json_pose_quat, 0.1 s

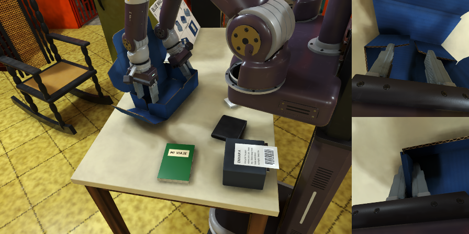R 411 -113 44, -45 -4 -89, 1 100 -5, 13. L 460 123 85, 1 0 -100, 100 -2 1, 58. Base. Camera -72 679 634, 45 -60 -66, -85 -52 -11
{"right": {"position": [0.411, -0.113, 0.044], "rotation": [0.232, -0.013, -0.972, 0.024], "gripper": 0.013}, "left": {"position": [0.460, 0.123, 0.085], "rotation": [0.005, 0.715, 0.699, 0.001], "gripper": 0.058}, "base": [0.000, 0.000, 0.000]}

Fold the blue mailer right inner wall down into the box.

{"right": {"position": [0.408, -0.116, 0.042], "rotation": [0.241, -0.006, -0.970, 0.035], "gripper": 0.000}, "left": {"position": [0.460, 0.123, 0.078], "rotation": [0.004, 0.716, 0.698, -0.002], "gripper": 0.059}}
